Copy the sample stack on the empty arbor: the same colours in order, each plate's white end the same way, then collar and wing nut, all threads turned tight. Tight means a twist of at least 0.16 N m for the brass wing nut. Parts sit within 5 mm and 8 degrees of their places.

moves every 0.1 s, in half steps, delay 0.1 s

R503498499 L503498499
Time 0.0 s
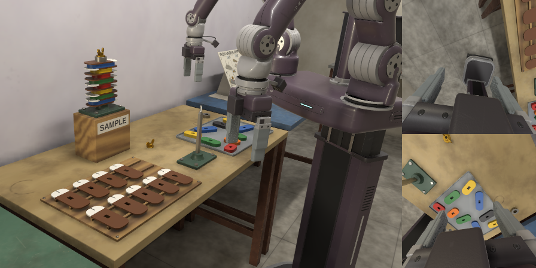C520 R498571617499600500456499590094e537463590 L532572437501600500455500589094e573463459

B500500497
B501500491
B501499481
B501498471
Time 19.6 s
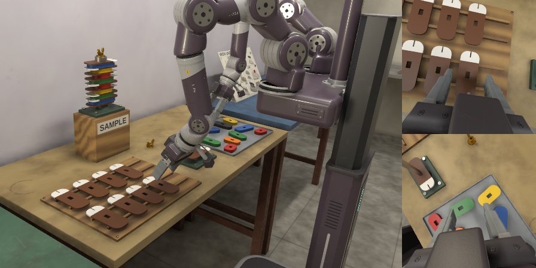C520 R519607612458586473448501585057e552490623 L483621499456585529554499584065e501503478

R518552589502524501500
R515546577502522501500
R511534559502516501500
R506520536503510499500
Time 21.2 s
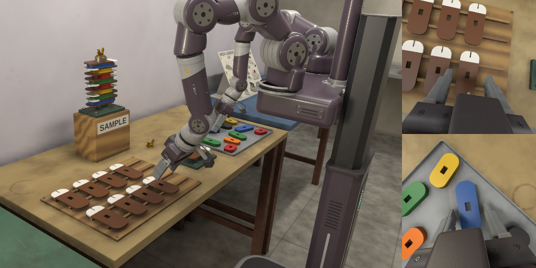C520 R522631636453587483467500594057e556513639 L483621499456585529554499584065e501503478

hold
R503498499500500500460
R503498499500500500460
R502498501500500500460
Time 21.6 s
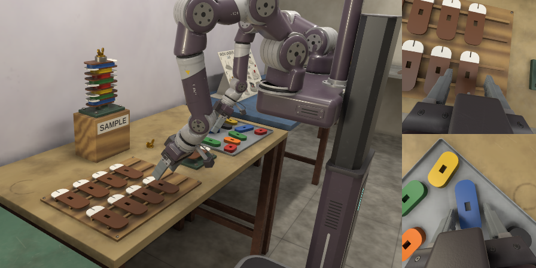C520 R522632636453587484467500594052e556513639 L483621499456585529554499584065e501503478

R502498501500500500490
R502494501500500500490
R501478498500500500490
R500460494499498502500
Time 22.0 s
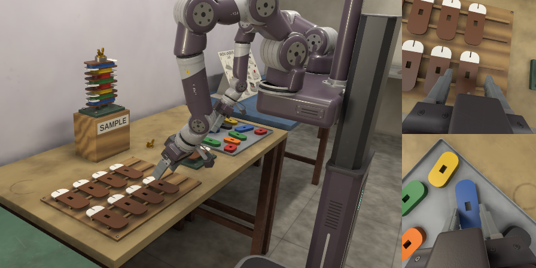C520 R522631636453587484467500594040e556513639 L483621499456585529554499584065e501503478

R497436478499494502500
R495416460500488500500
R493408442500482500500
R490412431498478499500
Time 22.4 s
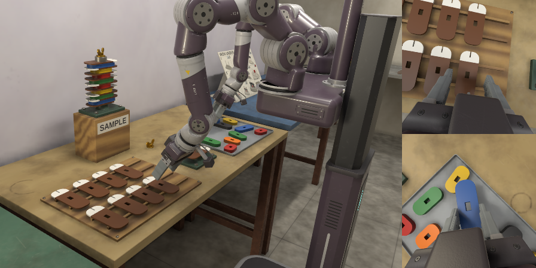C520 R521617630454587482462499593040e556501635 L483621499456585529554499584065e501503478

R490412426498476499500
R490412426498476499500
R490412426497476501500
R490414425497476501500
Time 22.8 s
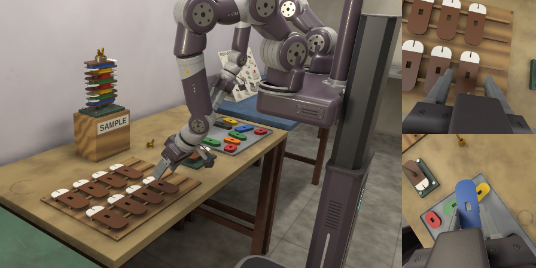C520 R519598615458587475448500585040e556483623 L483621499456585529554499584065e500503478

R491418423498476499500
R491422418498474499500
R487430411498474499500
R485440404497474501500
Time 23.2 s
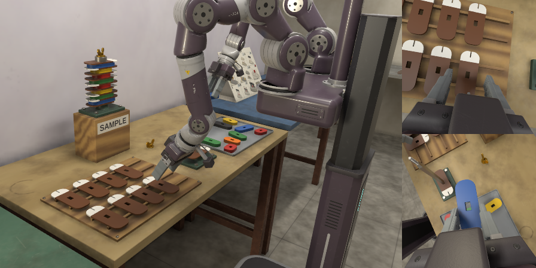C520 R516582598463587468434500575040e560469609 L483621499456585529554499584065e500503478

R485456397497474501500
R485470391498474499500
R485484391498476499500
R487494398497478501500
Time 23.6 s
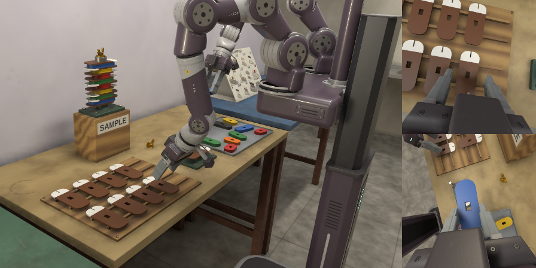C520 R513574576470587461422500562040e562463595 L483621499456585529554499584065e500503478

R491500418499482502500
R493502442499488502500
R497502471
hold
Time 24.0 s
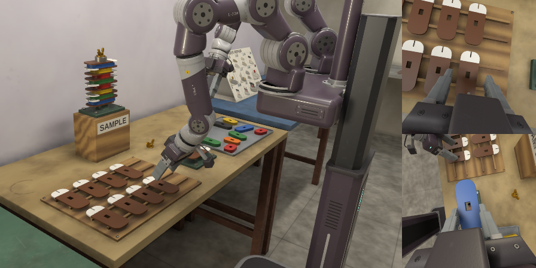C520 R510574561474587458415500553040e560464586 L483621499456585529554499584065e500503478

hold
R504498501500498500500
hold
hold
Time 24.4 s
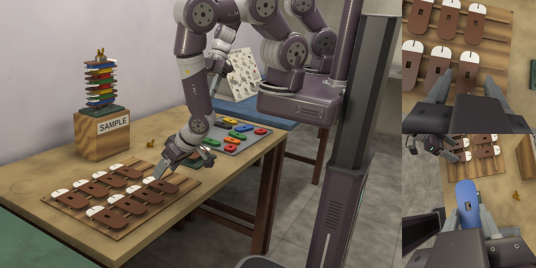C520 R510574561474587458415500552040e559464585 L483621499456585529554499584065e500503478

R500510500 L502500501
R499520502 L502502501
R499526502 L502506501
R501524503 L502510501
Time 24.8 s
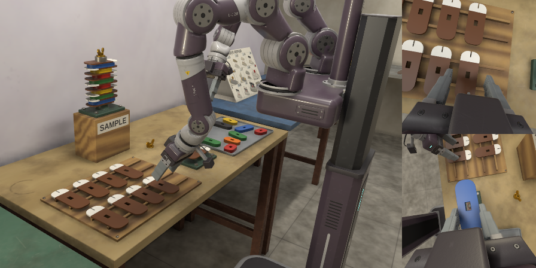C520 R510577561474587458415500552040e558466585 L483621499456585529554499584065e500503478

R504522501 L504514501
R504522501 L504514499
R504526499 L503514499
R504532501 L502516501
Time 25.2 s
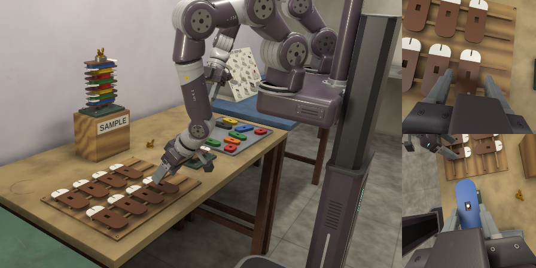C520 R510583561474587458415500552040e554469586 L483624499456585529554499584065e500506478

R502540501 L502516501
R504552501 L504514501
R504568501 L502510501
R504584501 L502508501
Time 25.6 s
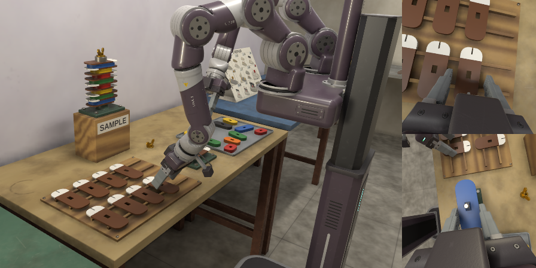C520 R510592561474587457415500552040e549476586 L483628499456585529554499584065e499510478

R504594501 L504508501
R506596502 L504508499
R506588502 L503508499
R506578502 L502506501
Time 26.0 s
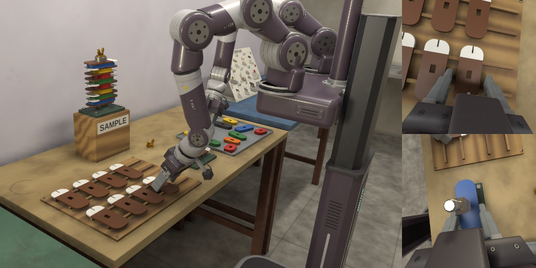C520 R509612561474587457415500552040e540493586 L483630499456585529554499584065e499512477

R506558500 L504504501
R506536502 L504504501
R506516502500500500500
hold
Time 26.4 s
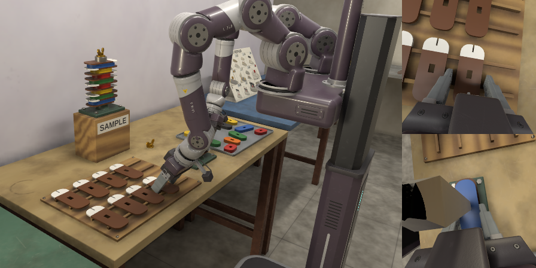C520 R509623561474587457415500552040e536505586 L483632499456585529554499584065e499514477

hold
R506500502500500500516 L502498501500498500460
L502498501500498500460
L502498501500500500460
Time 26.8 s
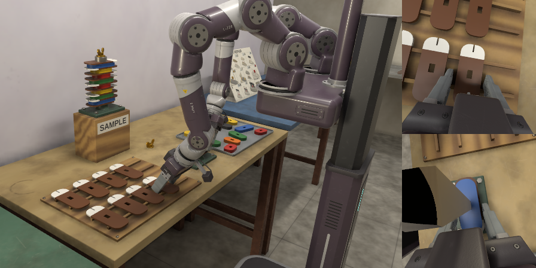C520 R510624561474587457415500553056e536506586 L483632499456585529554499584050e499514477

R503496499 L502498501499500502490
R504494501 L502494501499500502490
R507484509 L502478501500500500490
R514470522500502500500 L503458503500498500500
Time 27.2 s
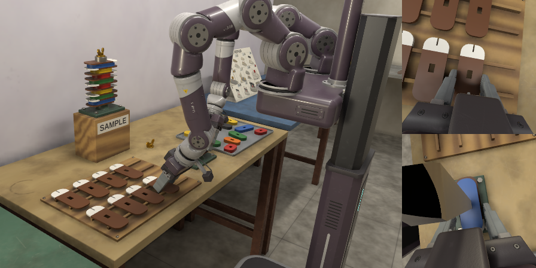C520 R510623561474587457415500553056e536506586 L483631499455585529554500584049e499514478

R524456540500510500500 L509438516500488500500
R531454556500518500500 L513424530500476500500
R534466561500526500500 L516424539500466500500
R530482559500534500500 L516430544500462500500
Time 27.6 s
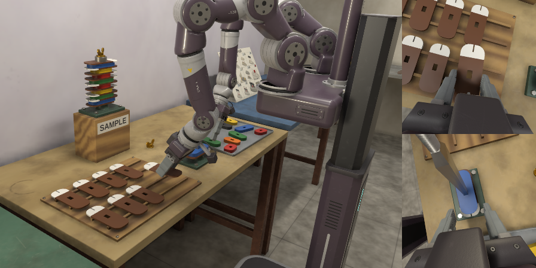C520 R515615570470587460420500560056e539498592 L484618503453585523543500590049e500502484

R528492559501538498500 L517434542500462500500
R528492559501538498500 L519436543502462501500
R530492559500538500500 L521436543502462501500
R530490559502538501500 L521434543499462502500
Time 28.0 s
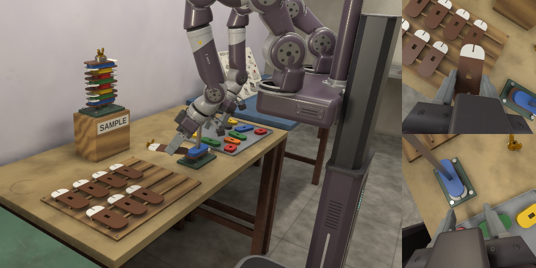C520 R520613583461587469439500579056e543494600 L488604511448585509516500599049e503489504

R530490559502538501500 L521434543499462502500
R530492559500538500500 L519434543500460500500
R529492561500538500500 L519434543500460500500
R530492559501538498500 L521434543500462500500
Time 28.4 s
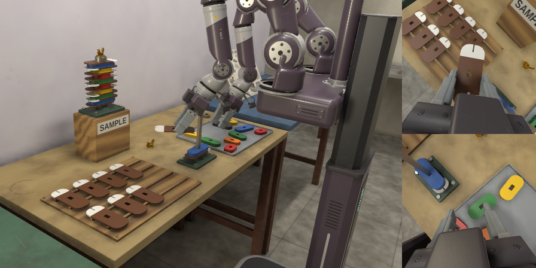C520 R527611595454587481463501593056e547493608 L491591520447585493488500599049e516474524

R527490561502538501500 L523438544500462500500e578442538
R530492559502538501500e512498519 L524444547501460498500e568454528
R530492559502538501500 L526454552503460499500
R530492559500538500500 L527462556503462499500
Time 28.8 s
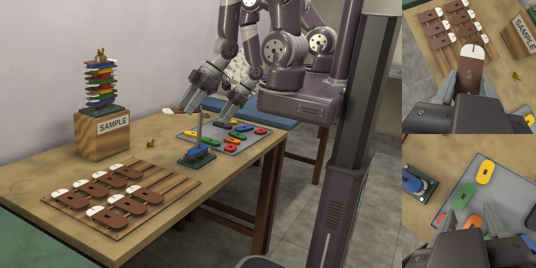C520 R533610608450587495489500599056e552492615 L496578529451585479461500592049e532462533

R531492562500538500500e511496542 L528472559500462500500e534490531
R531490562501538498500e509496539 L529478561500460500500e523500514
R532492560501538498500 L532486564501460498500
R531490557502540501500 L536494568501462498500
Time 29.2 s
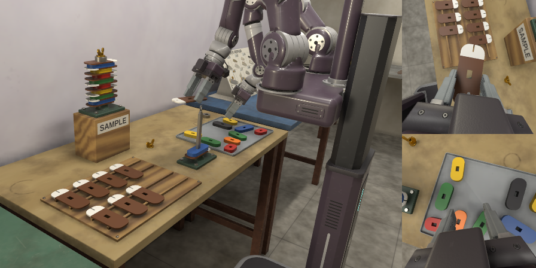C520 R539608621451587508517501599056e555491624 L501572542458584466437500577049e539459539

R530490559502540501500 L535504570501462498500
R532492560502538501500 L534510567501464498500
R531492557501536498500 L528510554503472499500
R530492553501534498500 L520508539503480499500
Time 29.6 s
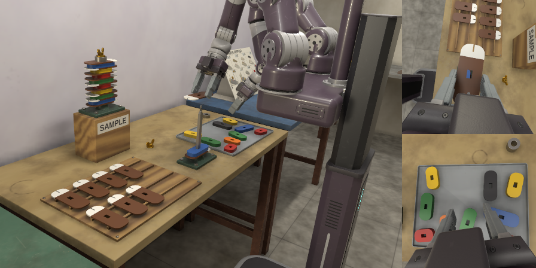C520 R546607634455587521543500590056e561490630 L508573556469584456419500558049e541463549

R523492542502528501500 L510504519
R516494527502520501500 L504500506
R509496512
R503496503501504498500
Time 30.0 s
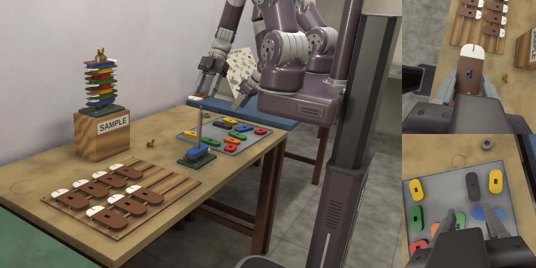C520 R550605642459587529558500581056e565488633 L510574560472585455415500553049e541465553

hold
hold
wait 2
L499500496
R499498496 L498500493
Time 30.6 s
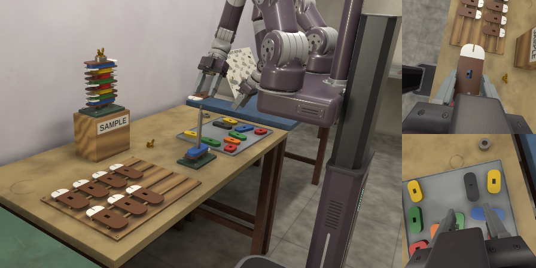C520 R550605642460587529559500581056e565487633 L510574560472585455415500553049e541465553

hold
hold
hold
L503510499
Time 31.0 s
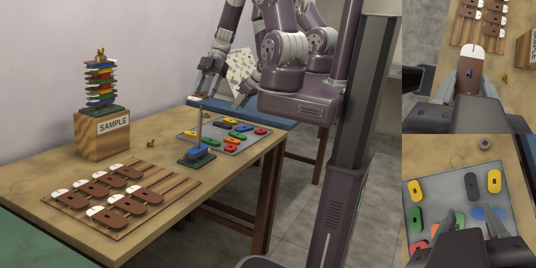C520 R550605642460587529559500581056e565487633 L509574559472585455415500553049e541465553

L503522499
L502530501
L500530500
L501528498
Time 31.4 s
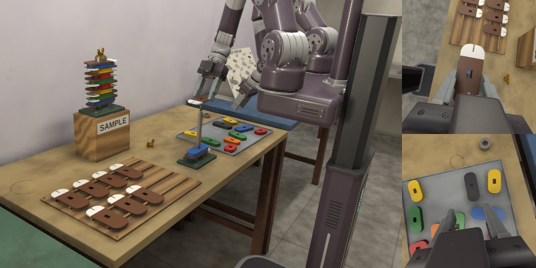C520 R550605642460587529559500581056e565487633 L510578559472585455415500553049e540468555

L501526496
L501524496
L501526498
L501532498
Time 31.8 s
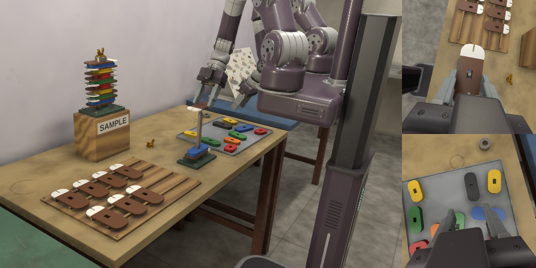C520 R550605642460587529559500581056e565487633 L510584559472585455415500553049e538472558

L501540498
L503556499
L501570498
L501586498
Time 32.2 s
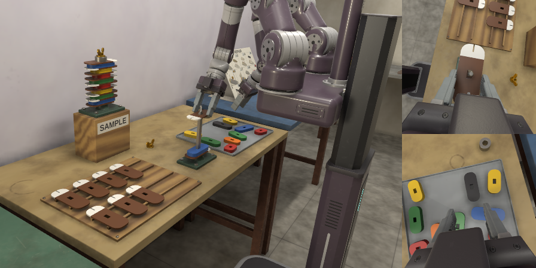C520 R550605642460587529559500581056e565487633 L510593559473585455415501553049e536479563

L501598498502500501500
L501598498
L502590501
L502566501
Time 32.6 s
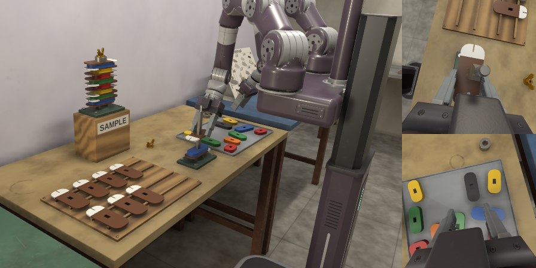C520 R550605642460587529559500581056e565487633 L510613559473585454415501552049e533497571

L501542498502500501516
L501520498
hold
hold
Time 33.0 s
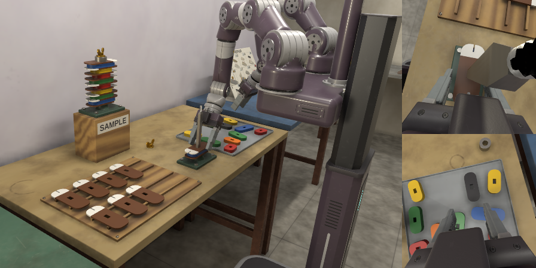C520 R550605642460587529559500581056e565487633 L510624559472585455415500552065e532506573

L502496501
L508484507
L513466517
R501498498 L515438522499504502500
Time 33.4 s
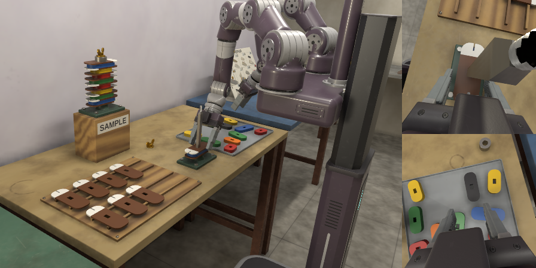C520 R550605642460587529559500581056e565487633 L510622560472585455415500553065e533505573

L515414522497510501500
L508396513495516502500
L501390504492520504500
L496388499492522506500
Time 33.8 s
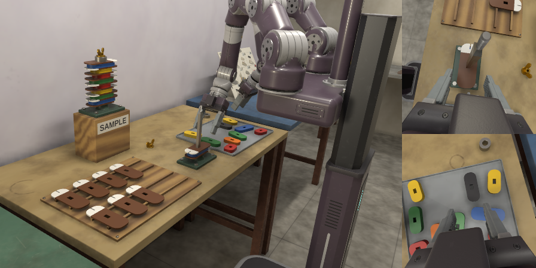C520 R550605642460587529559500581056e565487633 L513606565468584456419500559065e539491571

R498498495 L494388494492524506500
R491502484 L484396486492528506500
R482508466 L471408479493532508500
R469518444 L458436468493534508500
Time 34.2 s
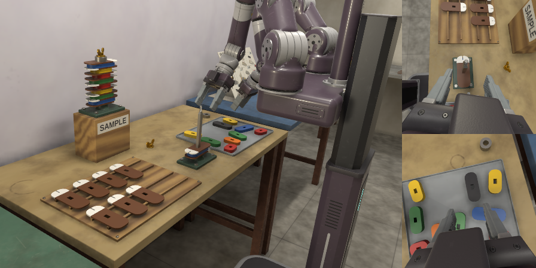C520 R549606641460587529559500581056e564488632 L511584565457581459431500572065e545473561

R458524428 L448462461493536508500
R451526417 L440484453495538509500
R448528412 L438494453497538508500
R449528410 L440502453498538506500
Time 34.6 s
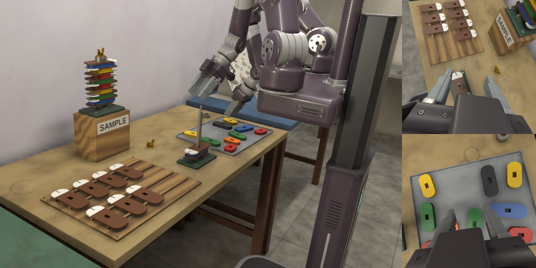C520 R541611628460587529559500581056e550493617 L501574558444577470452500588065e544466552

R450528413 L442508454498538506500
R451528415 L443518452499538504500
R452526420 L441526452499538502500
R462518438 L443538452500538500500
